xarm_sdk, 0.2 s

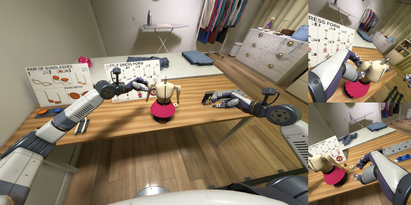R 448 -372 233, 35 74 -57, 90 -43 0, 22, tips 15 28 125, 23 65 126, 7 65 125, -10 40 66, -21 39 60. L 592 -45 258, -14 -90 -41, -99 15 1, 20, tips 15 -28 124, 24 -63 126, 6 -62 125, -10 -43 56, -22 -42 51. Base. Head -8 46. Camera 130 -11 614, 69 -10 -72, -14 -99 0
right.set_servo_cartesian([448.3, -372.3, 232.8, -179.9, -54.9, 64.7])
right.set_gripper_position(194)
right.move_thumb(14.9, 28.0, 124.6)
right.move_index(23.4, 64.8, 125.8)
right.move_middle(6.6, 64.9, 125.0)
right.move_ring(-9.7, 40.0, 66.1)
right.move_little(-21.3, 39.3, 59.8)
left.set_servo_cartesian([592.3, -45.1, 257.9, 178.7, -65.7, -97.2])
left.set_gripper_position(174)
left.move_thumb(15.0, -28.2, 124.5)
left.move_index(23.7, -63.3, 125.9)
left.move_middle(6.3, -62.3, 125.0)
left.move_ring(-10.1, -43.2, 55.5)
left.move_little(-22.1, -42.0, 51.1)
base.move(0.0, 0.0, 0.0)
head.move(-8.1, 45.8)

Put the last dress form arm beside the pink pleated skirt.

right.set_servo_cartesian([448.5, -372.3, 232.6, -179.9, -54.9, 64.7])
right.move_thumb(15.1, 27.9, 124.7)
right.move_index(23.4, 64.7, 125.8)
right.move_middle(6.6, 64.8, 125.1)
right.move_ring(-9.7, 40.1, 66.2)
right.move_little(-20.7, 38.9, 59.3)
left.set_servo_cartesian([592.0, -45.2, 252.4, 178.1, -65.5, -96.7])
left.set_gripper_position(43)
left.move_thumb(18.0, -56.8, 113.8)
left.move_index(21.6, -47.8, 119.8)
left.move_middle(5.1, -48.8, 119.3)
left.move_ring(-10.2, -43.5, 55.2)
left.move_little(-21.7, -42.1, 51.2)
